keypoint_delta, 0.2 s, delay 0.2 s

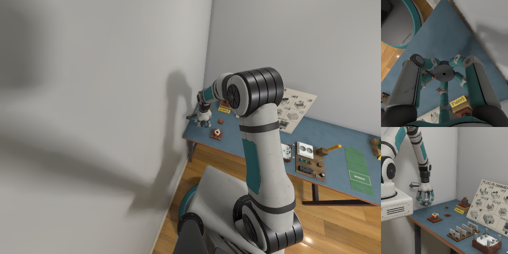R 77 800 487, 0 100 -1, 49 0 87, 42, tips 0 -29 147, 27 -9 147, 16 24 147, -18 23 147, -37 -12 146. Base. Camera 1738, 0 87 49, 100 0 0

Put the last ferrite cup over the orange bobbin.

R508489496502500518498500485t500508497i493503497m494494497r511492495l500500500 B500500500
